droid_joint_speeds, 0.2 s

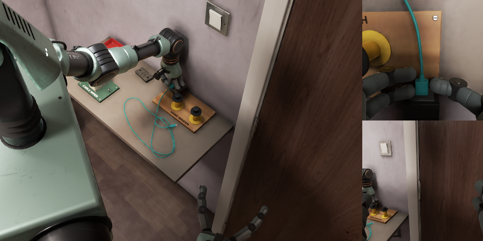R joints -32 9 126 99 -40 0, 410 -94 335, 70 71 7, 71 -70 4, 126, tips 0 -75 146, 12 74 147, -12 74 147. L joints 28 30 41 28 -75 -92, 497 523 37, 0 -2 -100, -37 93 -2, 17, tips 0 17 129, 12 -16 131, -12 -16 130. Torso joints 882. Base. Camera 134 -403 1195, 24 54 -81, 93 -38 2

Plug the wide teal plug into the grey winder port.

[-0.01, 0.00, 0.00, 0.00, 0.00, 0.00, 0.00, 0.000, 0.000, 0.000, 0.000, 0.000, 0.000, 0.000, 0.000, 0.000, -0.20, 0.14, 0.55, 0.14, -0.34, 0.16, 0.85, 0.000, 0.007, -0.001, 0.000, 0.000, 0.000, 0.000, -0.010, -0.002, 0.000, 0.000, 0.000, 0.00]
